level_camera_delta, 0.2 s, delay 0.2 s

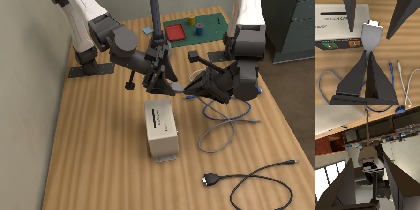R -12 543 535, 88 45 -13, 16 -1 99, 54. L 29 560 531, -70 71 9, 14 1 99, 8. Camera 709, -8 76 65, 99 10 0

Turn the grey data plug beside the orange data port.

R501502501501500500466 L500500499500500500492
